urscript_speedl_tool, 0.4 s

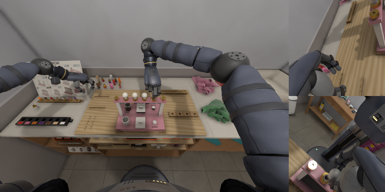R 54 370 360, 1 100 -1, 18 -1 -98, 23, tips 15 28 124, 24 65 125, 6 66 125, -10 43 56, -22 42 51. L -356 422 435, 0 100 1, -77 0 -64, 35, tips 16 -22 124, 23 -72 125, 6 -72 125, -10 -40 66, -21 -39 59. Base. Head 0 48. Camera 1456, 0 74 67, 100 0 0

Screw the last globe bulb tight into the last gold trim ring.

speedl(in_tool([0.001, -0.003, 0.007, 0.00, 0.00, 0.00]), a=5) # right
rq_move(235) # right
set_thumb([0.000, 0.000, 0.000]) # right
set_index([0.000, 0.000, 0.000]) # right
set_middle([0.000, 0.000, 0.000]) # right
set_ring([0.000, 0.000, 0.000]) # right
set_little([0.000, 0.000, 0.000]) # right
speedl(in_tool([0.000, 0.000, 0.000, 0.00, 0.00, 0.00]), a=5) # left
rq_move(162) # left
set_thumb([0.000, 0.000, 0.000]) # left
set_index([0.000, 0.000, 0.000]) # left
set_middle([0.000, 0.000, 0.000]) # left
set_ring([0.000, 0.000, 0.000]) # left
set_little([0.000, 0.000, 0.000]) # left
set_base([0.000, 0.000, 0.000])
set_head([0.00, 0.00])
